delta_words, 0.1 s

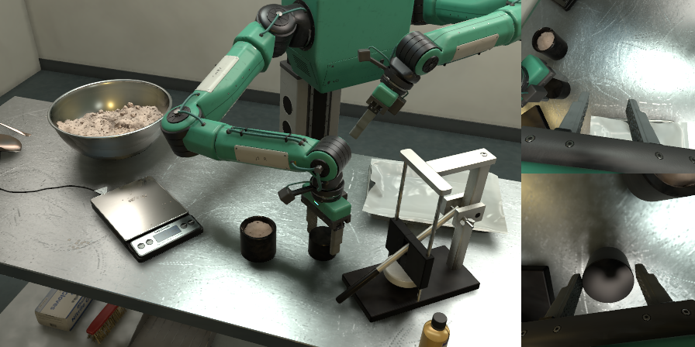R 130 817 906, 1 100 0, -52 0 85, 71. L 216 652 1085, -52 85 -6, 34 27 90, 50. Camera 1758, 0 58 81, 100 1 0

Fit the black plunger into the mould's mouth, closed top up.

R up 1 near 1 tipaway 0 close 30 L right 0
